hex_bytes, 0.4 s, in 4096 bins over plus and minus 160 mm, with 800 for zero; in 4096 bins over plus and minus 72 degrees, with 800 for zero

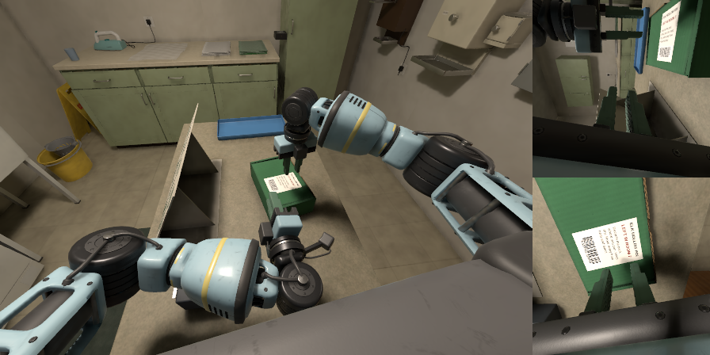R 81 428 449, 0 100 0, 95 0 32, 26. L 15 385 295, -18 10 98, -19 97 -13, 14. Base. Head -14 46. Camera 584, 0 72 69, 100 0 0

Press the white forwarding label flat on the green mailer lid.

687BBE546800800800C2C800800800800800800DF5800800800800800
